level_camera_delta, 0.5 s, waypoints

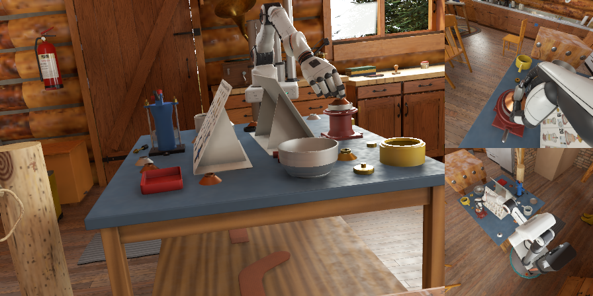R 429 217 1501, 41 91 -1, 6 -3 -100, 14, tips 24 41 155, 25 92 157, 9 62 103, -14 56 89, -31 56 80. Base. Camera 1097, -3 23 97, 99 11 0

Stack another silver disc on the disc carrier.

R500488500500500500501t500499500i500500499m500500502r499501504l501500503 B500501500
